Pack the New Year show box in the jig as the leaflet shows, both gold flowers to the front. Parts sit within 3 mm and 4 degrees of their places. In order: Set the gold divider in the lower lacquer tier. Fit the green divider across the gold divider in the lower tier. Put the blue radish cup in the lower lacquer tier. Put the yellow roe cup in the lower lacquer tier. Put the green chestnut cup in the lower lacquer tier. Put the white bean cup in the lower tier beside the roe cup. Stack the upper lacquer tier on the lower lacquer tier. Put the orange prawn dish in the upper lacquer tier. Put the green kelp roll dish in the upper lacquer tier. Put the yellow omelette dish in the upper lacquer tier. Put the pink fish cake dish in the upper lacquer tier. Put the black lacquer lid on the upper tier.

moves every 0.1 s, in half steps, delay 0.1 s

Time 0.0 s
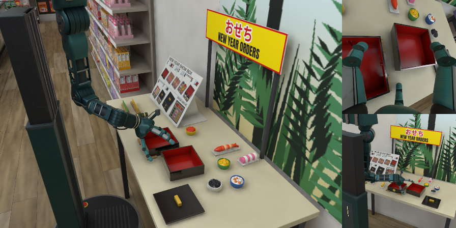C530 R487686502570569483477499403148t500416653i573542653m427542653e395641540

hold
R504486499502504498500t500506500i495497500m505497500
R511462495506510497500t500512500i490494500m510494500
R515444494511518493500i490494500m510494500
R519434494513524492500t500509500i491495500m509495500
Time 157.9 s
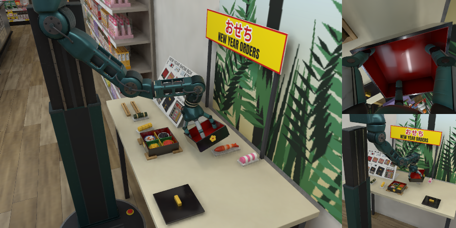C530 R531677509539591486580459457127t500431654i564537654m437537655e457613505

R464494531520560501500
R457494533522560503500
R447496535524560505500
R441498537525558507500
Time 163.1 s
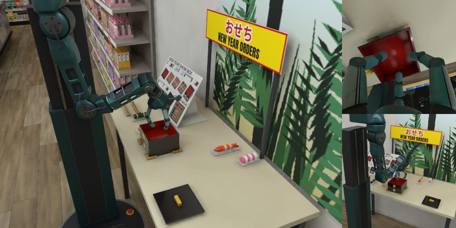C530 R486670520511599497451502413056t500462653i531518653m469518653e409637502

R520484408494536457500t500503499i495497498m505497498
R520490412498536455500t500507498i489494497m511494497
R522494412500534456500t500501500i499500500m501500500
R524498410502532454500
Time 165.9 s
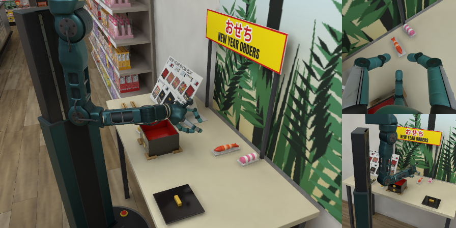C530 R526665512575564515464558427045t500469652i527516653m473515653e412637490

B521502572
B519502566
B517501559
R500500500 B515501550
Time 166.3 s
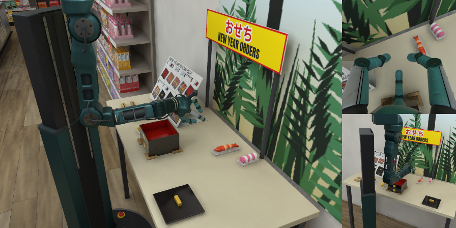C530 R529665533570564530481558421045t500469652i527516653m473515653e421637487

B513501543
B510501534
B506501523
B503501512
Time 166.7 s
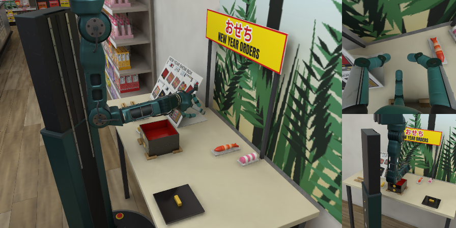C530 R529666544566564538489558420045t500469652i527516653m473515653e426637486

R498498498
hold
hold
hold
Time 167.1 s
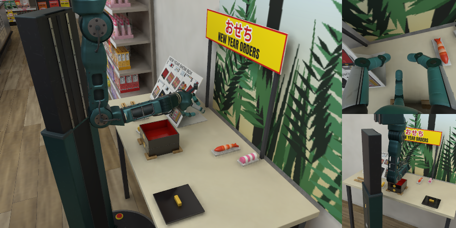C530 R528665546566564539491558419045t500469652i527516653m473515653e427637486

hold
R516514486504502497500 B500500500
R532528468511506493500
R550540454513512494500
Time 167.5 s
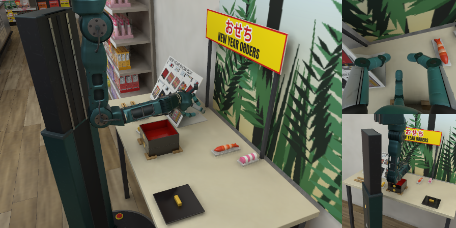C530 R531667544567562540491561421045t500469652i527516653m473515653e428637487

R562548446510518497500
R566550442502520516500
R563546448491520537500
R554536457483520550500
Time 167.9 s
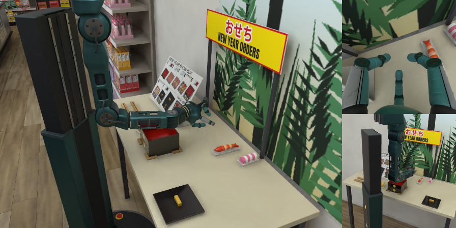C530 R542676534569562536481564426045t500469652i527516653m473515653e435638489

R545528464479518554500
R540522469478514556500
R538522471478512558500
R536524470478512556500
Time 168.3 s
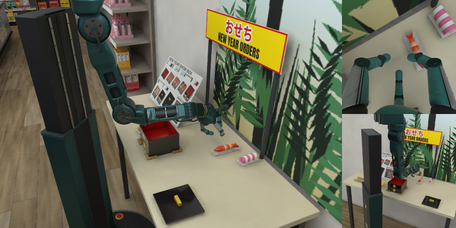C530 R552684525544588519452541422045t500469652i527516653m473515653e453636492

R534522472481512552500
R531520476484510544500
R527516479487506535500
R516510488493504519500
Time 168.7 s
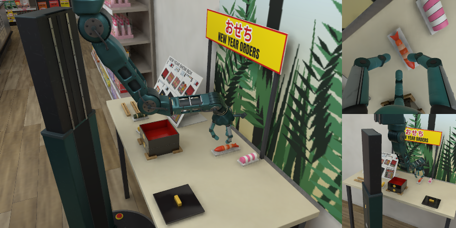C530 R559689519508600503436508423045t500469652i527516653m473515653e477626495

R505502495497502506500
hold
hold
hold
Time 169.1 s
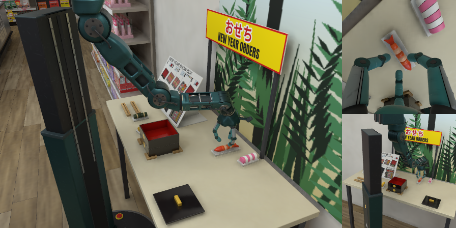C530 R561690517500600500434500424045t500469652i527516653m473515653e485621495

hold
R500520502
R499538504
R500540502
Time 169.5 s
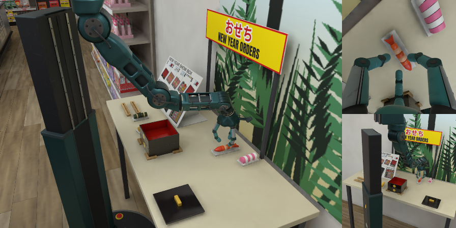C530 R560693517500600500434500424045t500469652i527516653m473515653e485621496

R500532502
R500518500
hold
hold
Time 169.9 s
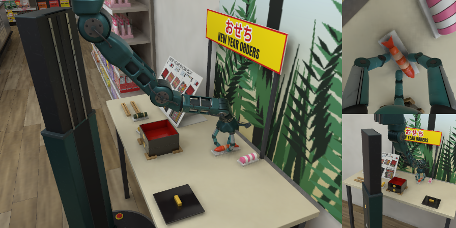C530 R560699517500600500435500424045t500469652i527516653m473515653e487619496

Rt500503500i497499500m503498500
Rt500505500i496497500m505497500
Rt500505500
Rt500505500i496497500m505497500
Rt500501499i498499499m502499499
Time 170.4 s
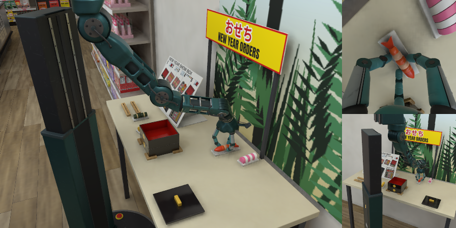C530 R560699517500600500434500424036t500474652i524514653m477513653e487619496

Rt500504499i494497498m505497498
Rt500507498i490494496m509495496
Rt500508497i489493495m510494495
R500496500m509495496
R500480500i488493495m507496497
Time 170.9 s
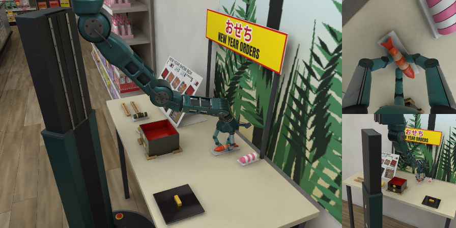C530 R560699517500600500435500424030t500477652i522513652m481511651e487619496

R500466500500496498500i489493495
R495470505501478494500
R488482513502458488500
R484488516500442482500m506497497
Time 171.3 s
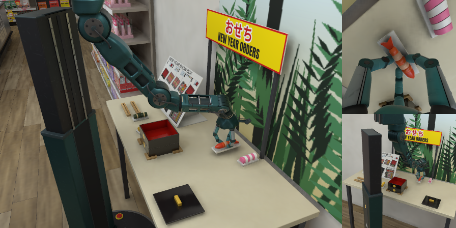C530 R560693518503600500443502418029t500478651i523513652m482510651e483622495

R483488518499430478500
R482488518497424475500t500504499m506498498
R484488516494422473500m506498498
R486490514490420472500m506498498
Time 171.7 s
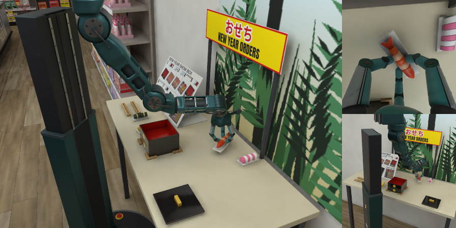C530 R556691522519598505493506400029t500478651i523513652m482510651e479625494

R486492514485420474500i488493494m507498497
R486492514483422476500m507498497
R486492514479422477500i489493495m507498498
R488490515477422477500i489493495m507499498
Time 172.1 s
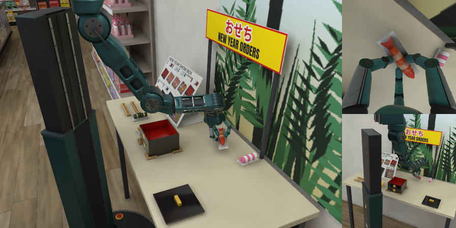C530 R554689525533594509544494410029t500478651i522513652m482510651e478626495

R488490515475422476500i489493495m507499498
R488492515471424478500i489493495m507499497
R488492515468424480500i489493495m507499498
R490490515466424479500i489493495m507499498
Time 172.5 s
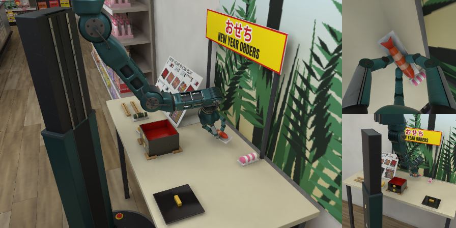C530 R551687529543589514585465459029t500478651i522513652m482510651e476626499

R490492513466426481500i489493495m507499498
R488492513464426483500i488492495m507499498
R488490513464426485500i488492495m507500498
R488492513464426485500i489492495m507500498
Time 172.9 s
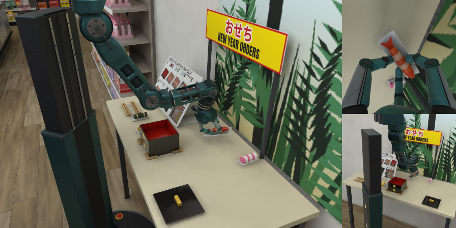C530 R549686531547587517586451513029t500478651i522513652m482510651e475626503

R488492513461426487500i488492494m507500497
R488492515461426489500i488492494m507500497
R490490515461426489500i488492494m507500497
R490490513461426491500i489492495m506500498
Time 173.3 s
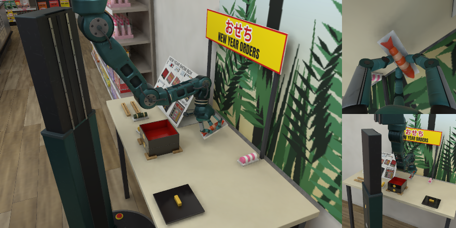C530 R547684534545587518558455568029t500478651i522513652m482510651e471627507

R490490513462426495500t501504498i489492495m506500498
R488492513462424497500t501504498i489492495m506501498
R488492513464422499500t501504498i489492494m506501498
R490490515466422499500i489492495m506501499
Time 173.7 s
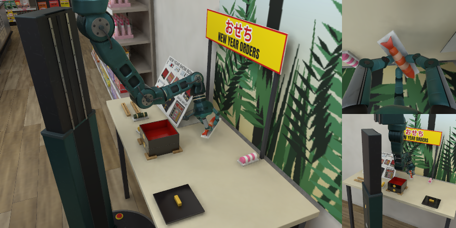C530 R544682537539590517508478597029t500478651i522513652m482511651e467629509

R490490515466424501500t501504499i489492495m506501499
R488490515467422506500i489492495m506501499
R488490517471422508500i488492495m507501498
R488490517472422510500i488492495m507501498
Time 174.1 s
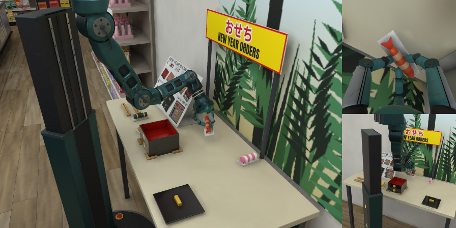C530 R542680540528595513452502588029t500478651i522513652m482511652e463630509

R488490517474420513500t501504498i488492495m507501498
R488488517478420515500t501503498i488492494m507501498
R485488518480422517500t501503498i488492494m507501498
R482484526483424518500t501503499i488492495m507502498
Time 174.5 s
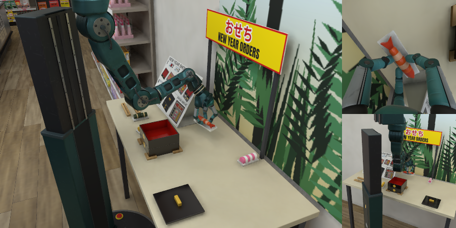C530 R539678544513599507411509544029t500478651i522513652m482511652e462631509

R473478535488432517500t501504499i489492495m507502498
R454466554493458509500t501504499i489492495m507502498
R440456571t501504499i488492495m507502498
R442458569i488492495m507502498
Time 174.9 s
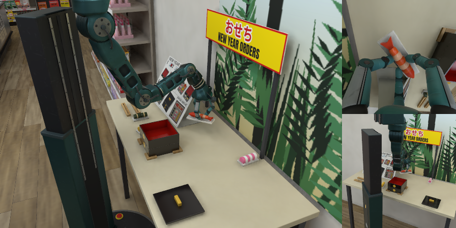C530 R530672554501600500400501498029t500478651i522513652m482511652e462629513

R454466554i488492495m507502498
R474482529t501503498i488492494m507502498
Rt501503498i488492494m507502498
Rt501503498i488492494m507502498
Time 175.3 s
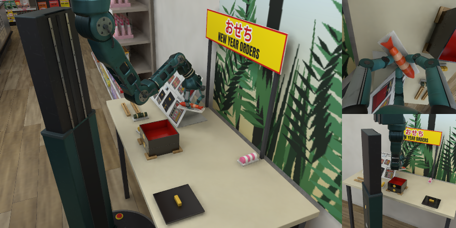C530 R522666563501600500400501498029t500478651i522513652m482511651e461629517

Rt501504499i489492495m507502498
Rt501504499i489492495m507502498
Ri489492495m507502498
Rt501503499i489492495m507502498 B498500497
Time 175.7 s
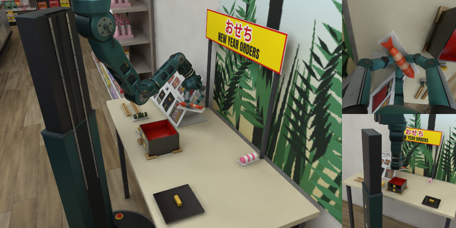C530 R522666563501600500400501498029t500478651i522513652m482511651e461629517

Rt501503499i489492495m507502498 B491500489
Ri489492495m507502498 B480500477
R496496499500500500500i489491494m507502498 B469501465
Ri489491494m507502498 B460502454
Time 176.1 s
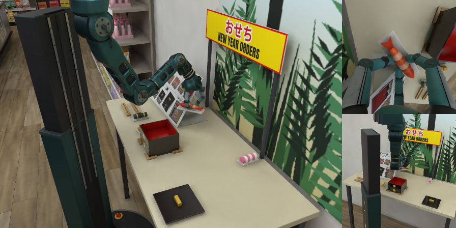C530 R522667561500600500400500502029t500478651i522513652m482511651e458629517

R492496501i489491494m507502498 B452502444
Ri489491495m507502498 B445503437
Ri489491495m507502498 B440504430
R502500500i489491495m507502498 B436504426
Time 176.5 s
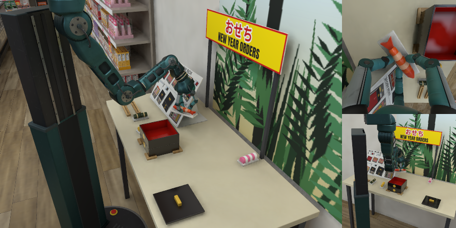C530 R511666550500600500402500518029t500478651i522513652m482511651e442629518

Ri489491494m507502498 B434504425
Ri488491494m507502498 B434505423
Ri488491494m507502498 B435505423
Ri489491494m507502498 B438504429
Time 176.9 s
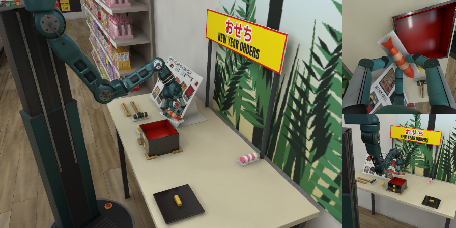C530 R496666539500600500408500540029t500478651i522513652m482511651e421629523

Ri489491494m507502498 B443504436
Ri489491494m507502498 B449503441
Ri489491495m507502498 B456503450
R502500498i489491495m507502498 B465502460
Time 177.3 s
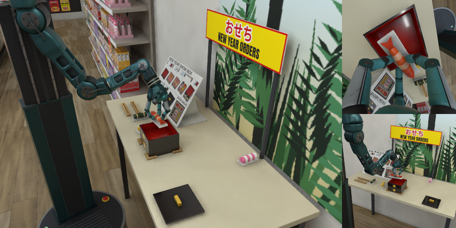C530 R480666533501600500418501558029t500478651i522513652m482511651e403629532

R502500498i489491495m507502498 B475501472
R502502498i489491494m506502498 B485501485
R504502499i489491494m506502498
Ri489491494m506502498
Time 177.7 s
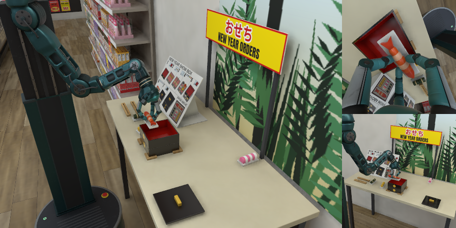C530 R472666532501600500424501565030t500478651i522513652m482511651e396629538

Ri489491494m507502498
Ri489491494m507502498
Ri489491495m507502499
Ri489491495m507502499
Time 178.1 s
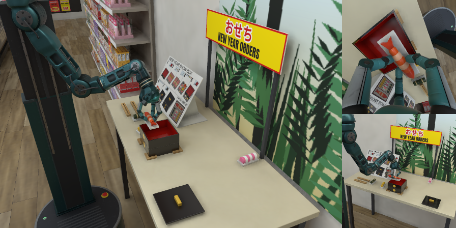C530 R473667531500600500424500565029t500478651i522513651m482511651e396629538

Ri489491494m507502498
Ri489491495m507502498
Ri489491495m507502498
Ri489491494m506502498
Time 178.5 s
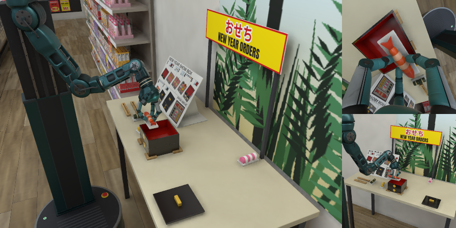C530 R473666531500600500424500565029t500478651i522513652m482511651e396629538

R504500501i489491494m506502498 B500500500
R520506501i489490494m506502498
R540512499t501504498i489491494m507502498
R557520497i489491495m507502499
